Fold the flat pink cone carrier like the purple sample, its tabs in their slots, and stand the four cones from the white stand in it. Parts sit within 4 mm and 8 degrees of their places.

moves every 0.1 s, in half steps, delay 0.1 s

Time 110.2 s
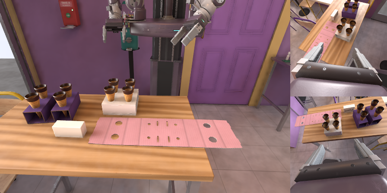C530 R458550486503568426400500496094e453442530 L535541434434568468473519594094e575439480

hold
B501497503
R500498500 B503488512
B506477525
B510465538
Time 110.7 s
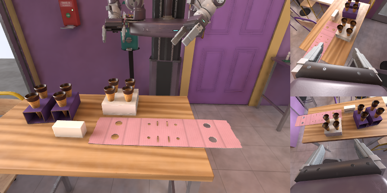C530 R456549483505567426400500493094e449442526 L535541434435568465470519593094e572439481

R488504500 L488498500 B514455547
B517446556
B519440564
B520437568
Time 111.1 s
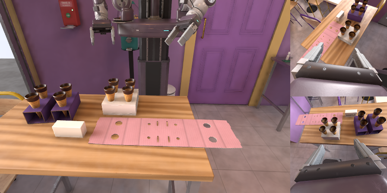C530 R442550469517567428403500477094e429442510 L528541432442568456456519588094e559439485

B521436570
B521437568
B519440565
B517444560
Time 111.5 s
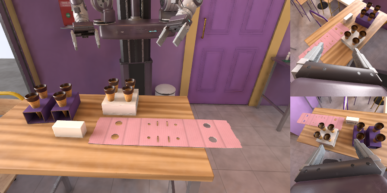C530 R429550447531567433409500458094e409442485 L521541428452568445439519577094e541439486

R504498501 B515452552
B512461542
B508472530
B505484518
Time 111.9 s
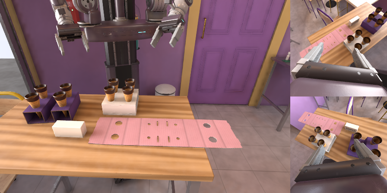C530 R424550432539568438415501447094e399442468 L517541424459568439430519569094e530439485

hold
hold
hold
hold
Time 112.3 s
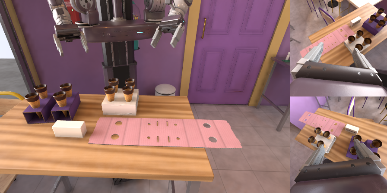C530 R425550431540568438416500446094e399442466 L518541425460568439429519568094e529439485

hold
hold
hold
hold
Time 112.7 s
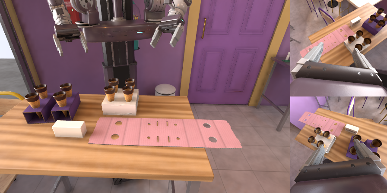C530 R424550431540568438416500446094e398442466 L517541424460568439429519568094e529439485

hold
R507504493507504505460
R512510480513508510460
R519516471520512518460
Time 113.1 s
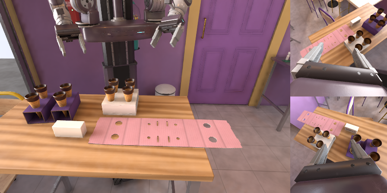C530 R425551429536572440414500448054e404441464 L517541425460568439429519568094e529439485

R524518467525514521460e590480481
R528520464527516521460e580484476
R529520462529516519484e570490477
R531522460531514518500e560498476
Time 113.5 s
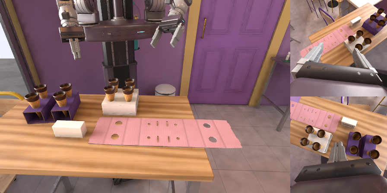C530 R430556421518586453410496457000e421438459 L518541425460568439429519568094e529439485

R535524457532514516500e551508473
R544526448532512514500
R551528439532508512500
R554528433528502511500e550526403 Le500500502
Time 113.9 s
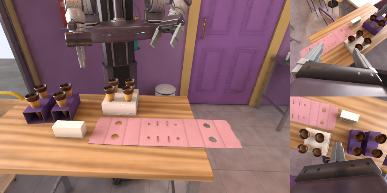C530 R439562410505596474407495464000e431442451 L518541425460568439429519568094e529439485

R559534424519496508500
R562538418506486503500
R562538418494478501500
R555530423484472498500
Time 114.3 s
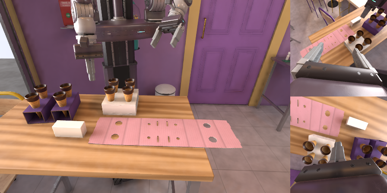C530 R452570393502598482410494456000e442450432 L518541424460568439429519568094e529439486

R548524430475470495500e519542473
R543520438473470491500 Le503496492
R540516447472470489500
R536512449472470489500
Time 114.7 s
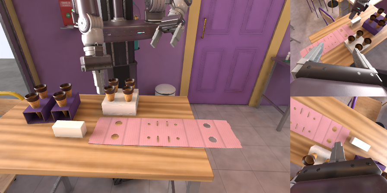C530 R462575380512594467421489439000e444459429 L518541425460568439429519568094e529439485

R533512456472472489500
R533512458472472489500
R531510460472472489500
R528508464474474489500e489542495
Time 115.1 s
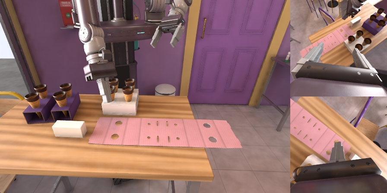C530 R470578370526585454433481428000e442471433 L518541425460568439429519568094e529439485

R521506471478478489500e491534491 Le500500496
R513504478483484492500e493526493 Le501500496
R508502487489490495500e496520497 Le501500496
R503500496494494497500e496508497
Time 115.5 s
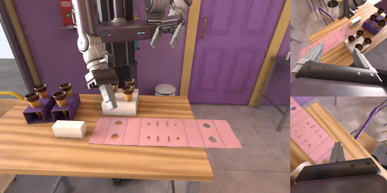C530 R474580365536578448441476423000e441476431 L518541424460568439429519568094e529438484

hold
hold
hold
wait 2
R498496502
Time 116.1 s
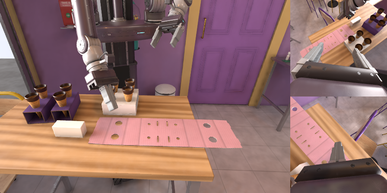C530 R474580365538577448442476422000e441477431 L518541424460568439429519568094e529438484

hold
hold
hold
R498502502 L498502502
R498514502e500518502 L498514502e497520506
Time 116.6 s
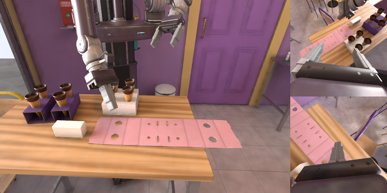C530 R474580365538577448442476422000e441477431 L518541425460568439429519568094e529438484

R498532502e500534500 L500532502e497536506
R500546502e500548502 L500546502e497550506
R500552502e500554500 L500554502e500554498
R500558502e502558498 L498558502e503556494
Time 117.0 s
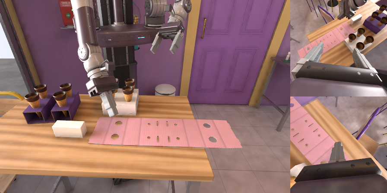C530 R474589365538577448442476422000e441486431 L518551425460568439429519568094e529448485

R498554502e502556498 L498554502e503554494
R500546502e500548500 L498546502e500548500
R500530502e500536504 L500532502e495538509
R498514502 L500514504
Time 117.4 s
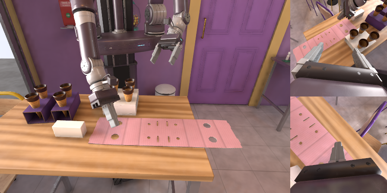C530 R474599365538577448442476422000e441496431 L518561424460568439429519568094e529458485

hold
L498498502
R500500502
hold
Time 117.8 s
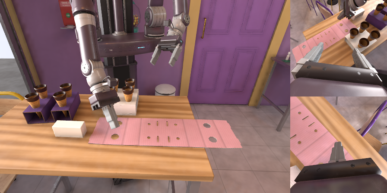C530 R474599365538577448442476422000e441497431 L518561424460568439429519568094e529459485

R500500502
R499516504
R497536508
R497550510
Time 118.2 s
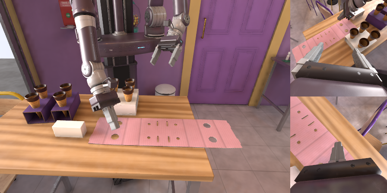C530 R474603365538577448442476422000e441500431 L518561425460568439429519568094e529459485

R499550508
R499538506
R499528506500502500500
R498512502
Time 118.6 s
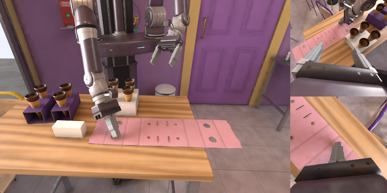C530 R474612366537577448442476423000e441508430 L518561424460568439429519568094e529459485

R498504502
hold
hold
R507504489
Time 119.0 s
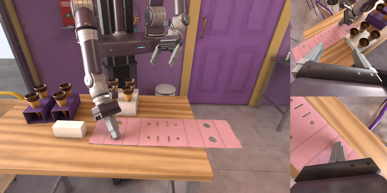C530 R474612366537576447441476423000e441508430 L518561425460568439429519568094e529459485

R515504474
R524502453
R502502498500500500510
R501502496500500500505
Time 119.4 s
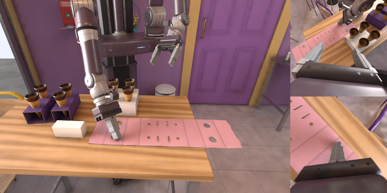C530 R475612364537577448441476423009e442508429 L518561425460568439429519568094e529459485

hold
hold
hold
R500486502502496498500
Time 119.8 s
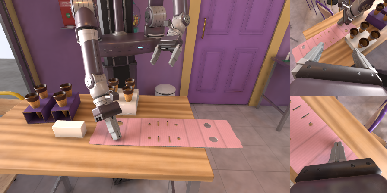C530 R475612364537577448441476423000e442508429 L518561425460568439429519568094e529459485

R500474502503490496500
R500478504507480493500
R499492510513472490500
R498500512517468490500
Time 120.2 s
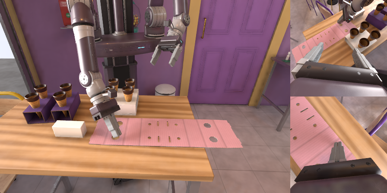C530 R475609365547578458451483415000e439503422 L518561425460568439429519568094e529459485

R498500512517466488500
R498500512515468490500
R498500512513472490500
R499500508509480493500
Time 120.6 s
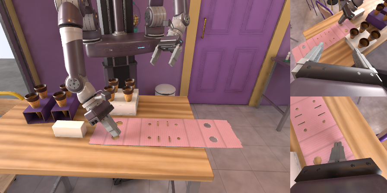C530 R475609367560577479471496404000e434504414 L518561424460568439429519568094e529459485

R499500506505488495500
hold
R500498502500498500500
hold
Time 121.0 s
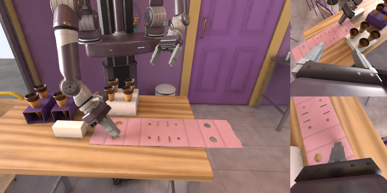C530 R475609368562576484476499403000e433505412 L518561424460568439429519568094e529459485

hold
R500506504
R503514506
R503516506
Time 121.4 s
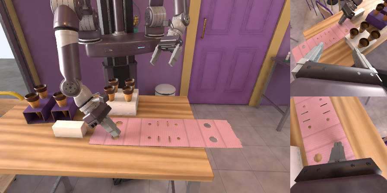C530 R475611368562576484476499403000e434507412 L518561425460568439429519568094e529459485

R500512504
R498508502
R498504502
hold
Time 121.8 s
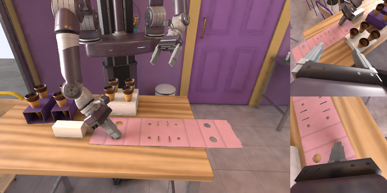C530 R475612369563576484476499403000e434508412 L518561425460568439429519568094e529459485

hold
R498500502
R500498502
R501496496
R507496491
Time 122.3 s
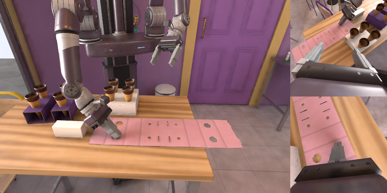C530 R475612368563576484476499403000e434508412 L518561424460568439429519568094e529459485

R510498485
R512498480
R513496474
R515498472
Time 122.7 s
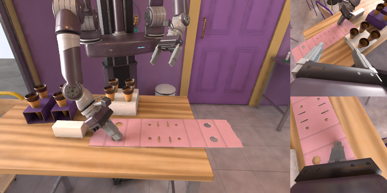C530 R477612365562577484476499403000e435510411 L518561425460568439429519568094e529459485

R516498470
R518500469
R518500469
R519500471
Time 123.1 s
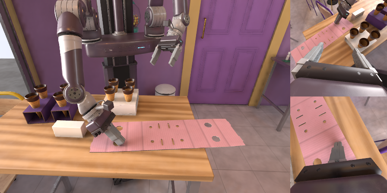C530 R481612358562577484476499403000e437513409 L518561425460568439429519568094e529459485

R518500469
R518500467
R518500467
R518500469
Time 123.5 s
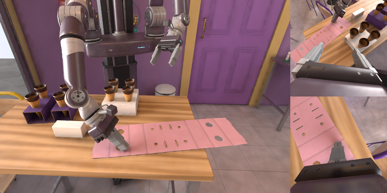C530 R484612351562577485476500403000e439518407 L518561425460568439429519568094e529459485

R518500469
R517500472
R513500476
R510500483
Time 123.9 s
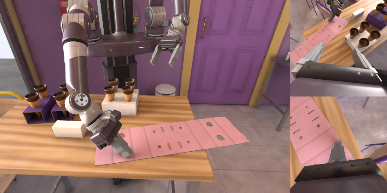C530 R488612345562577485476500403000e441523406 L518561425460568439429519568094e529459485

hold
hold
hold
R497494506
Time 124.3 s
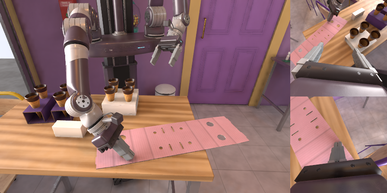C530 R489612343562577485476500403000e441525406 L518561425460568439429519568094e529459485

R492490513
R485492522
R481496527
R486504518
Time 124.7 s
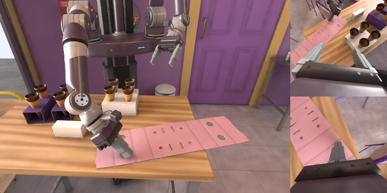C530 R487611346562577484476499403000e440519406 L518561424460568439429519568094e529459485

R493510509
R498508502
hold
R503498494
